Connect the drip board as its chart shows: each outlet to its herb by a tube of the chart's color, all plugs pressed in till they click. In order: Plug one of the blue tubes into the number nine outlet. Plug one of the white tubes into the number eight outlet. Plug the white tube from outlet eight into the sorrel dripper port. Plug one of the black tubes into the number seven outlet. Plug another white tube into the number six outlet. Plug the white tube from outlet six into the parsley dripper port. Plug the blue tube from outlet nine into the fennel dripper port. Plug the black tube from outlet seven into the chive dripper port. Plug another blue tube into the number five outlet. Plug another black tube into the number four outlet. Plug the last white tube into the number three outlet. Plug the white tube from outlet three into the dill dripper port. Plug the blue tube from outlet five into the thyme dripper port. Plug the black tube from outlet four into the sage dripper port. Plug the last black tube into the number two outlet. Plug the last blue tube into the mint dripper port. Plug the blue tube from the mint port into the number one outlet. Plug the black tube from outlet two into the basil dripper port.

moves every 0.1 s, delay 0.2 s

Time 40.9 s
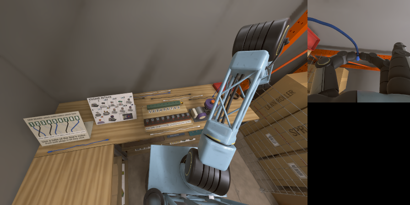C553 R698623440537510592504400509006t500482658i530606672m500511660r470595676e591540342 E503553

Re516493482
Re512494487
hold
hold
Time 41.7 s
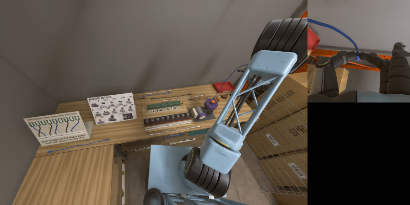C553 R698623440537510592504400509006t500482658i530606672m500511660r470595676e600536334 E503553

R498512500
R496522499
R496523500
R497516500
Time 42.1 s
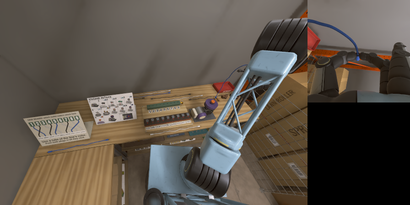C553 R698625440537510592504401509006t500482658i530606672m500511660r470595676e600536335 E503553

R497511499
R497509499
R497509500
R496509500500501501500
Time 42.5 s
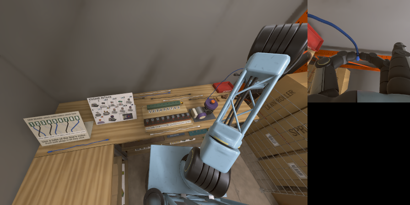C553 R696632440537510592504400509006t500482658i530606672m500511660r470595676e602540338 E503553

R495509501500501502500
R494510501501501503500
R490513500501501505500
R484517501502502508500
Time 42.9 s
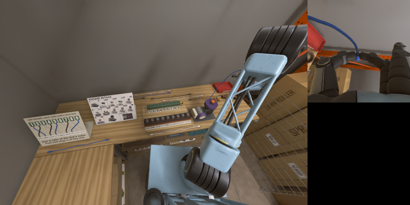C553 R695636440538510592506401509006t500482658i530606672m500511660r470595676e602541339 E503553

R471520503504505514500
R459523505506507520500
R451523507508509525500
R447523507509510529500
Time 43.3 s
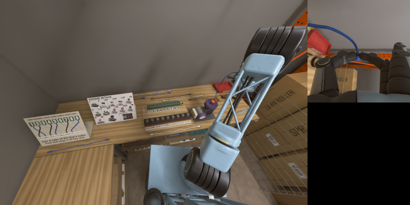C553 R687644441540512591519402505006t500482658i530606672m500511660r470595676e600542341 E503553

R446523507510512532500
R446522508511513533500
R446522509512514532500
R447522509513515531500
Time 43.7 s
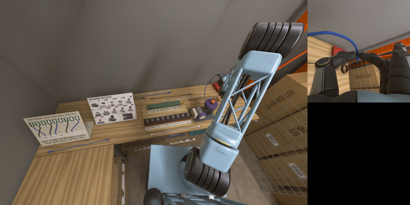C553 R665654443547519586557419486006t500482658i530606672m500511660r470595676e594540341 E503553

R446522509514515530500
R446521509514515528500
R446522508512514524500e483509515
R446523506511512521500e482512517
